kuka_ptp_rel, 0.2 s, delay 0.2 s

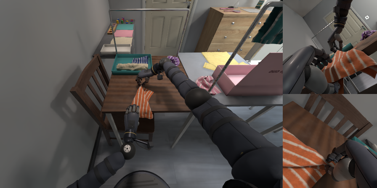R joints 66 5 -41 28 84 -70 -74, 696 -47 811, 4 17 -98, 21 96 18, 0, tips 16 43 122, 21 57 125, 4 57 124, -13 59 121, -28 56 109. L joints 2 15 -54 103 -81 -46 90, 490 -3 778, 81 -12 -57, -57 9 -82, 54, tips 15 -12 124, 21 -81 125, 4 -81 125, -13 -81 122, -27 -84 109. Torso joints 637. Base. Head -4 48. Camera 129 -6 1347, 67 -5 -74, -7 -100 0

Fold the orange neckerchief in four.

R: PTP_REL {A1 0.11, A2 -0.12, A3 0.02, A4 -0.35, A5 0.03, A6 0.01, A7 -0.19}
L: PTP_REL {A1 -0.09, A2 -0.16, A3 0.53, A4 1.36, A5 3.24, A6 0.10, A7 -3.26}
L: GRIP(45.3)
L: SET_thumb({thumb_x -0.1, thumb_y -2.9, thumb_z 0.0})
L: SET_index({index_x 0.0, index_y 2.3, index_z 0.0})
L: SET_middle({middle_x 0.0, middle_y 1.6, middle_z 0.0})
L: SET_ring({ring_x 0.0, ring_y 5.6, ring_z 0.0})
L: SET_little({little_x 0.1, little_y 5.7, little_z 0.0})
